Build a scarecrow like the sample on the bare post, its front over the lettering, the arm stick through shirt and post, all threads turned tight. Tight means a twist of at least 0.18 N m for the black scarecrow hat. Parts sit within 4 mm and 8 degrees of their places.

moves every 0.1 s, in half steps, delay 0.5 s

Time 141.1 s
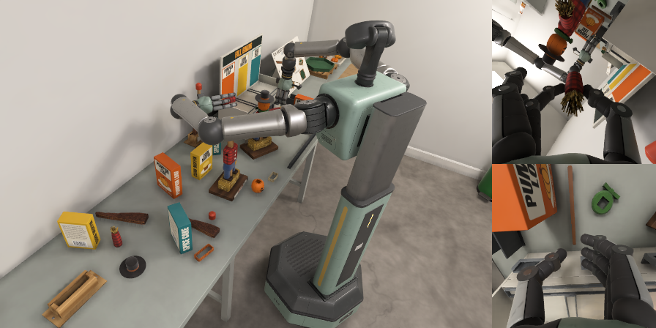C540 R565738688500600500451501413022t500479645i523519646m500519646r477519646e630645657 L484697607582507557448550569023t500521644i523422645m500480646r477416643e478671501

hold
hold
hold
R506498499 L507498500
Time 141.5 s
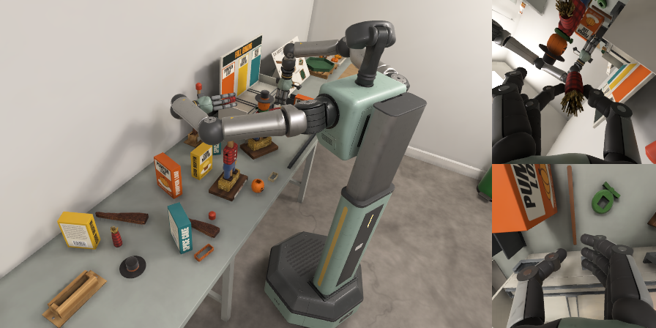C540 R566738688501600500451501413022t500479645i523519646m500519646r477519646e630644657 L484697607582507557447550569023t500521644i523422645m500480646r477416643e478671501

R508498498
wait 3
R507518496
R510540494
R510554497498502501500
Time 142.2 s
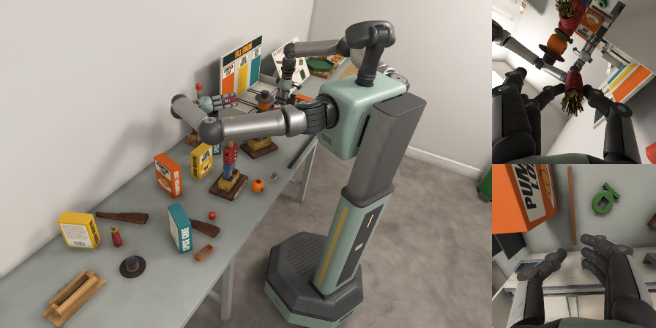C540 R566738687501600500451501413022t500479645i523519646m500519646r477519646e630644658 L484698607582508557448550569023t500521644i523422645m500480646r477416643e478671501

R506556499
R503558498
R503558498501500502500
R503558498
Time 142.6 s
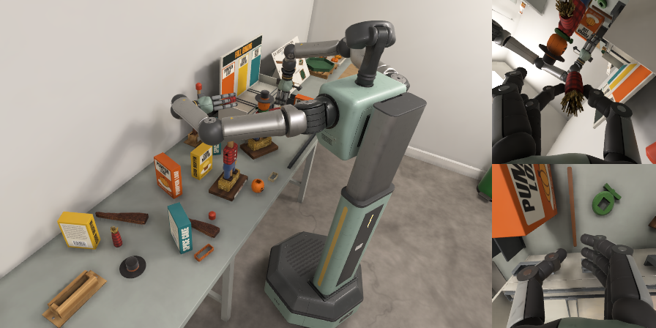C540 R567743687501600500451501413022t500479645i523519646m500519646r477519646e631647658 L484698607582507557447550569023t500521644i523422645m500480646r477416643e478671501

R503556498
R502554499
R502548499
R503528498
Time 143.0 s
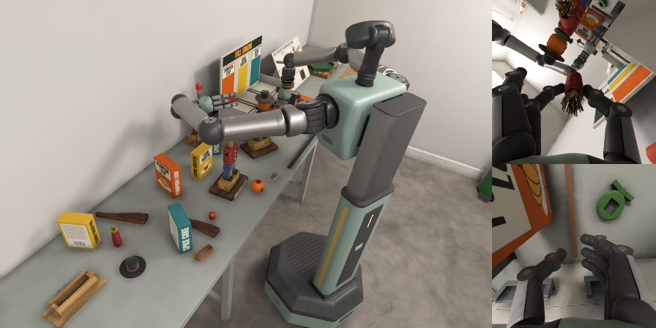C540 R567757687500600500450500413022t500479645i523519646m500519646r477519646e630655658 L484698607582507557447550569023t500521644i523422645m500480646r477416643e478671501

R503508498
hold
hold
Rt500501500i500499500m500499500r500499500
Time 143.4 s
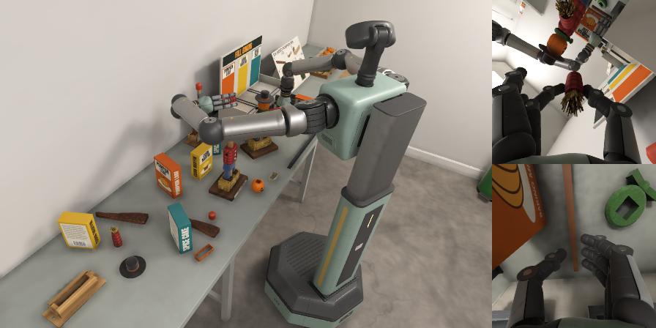C540 R567768687500600500450500413022t500479645i523519646m500519646r477519646e627662657 L484697607582508557447550569023t500521644i523422645m500480646r477416643e478671501

R503500498t500505500i500496500m500496500r500496500
hold
Ri500496500m500496500r500496500
Rt500505500i500496500m500496500r500496500
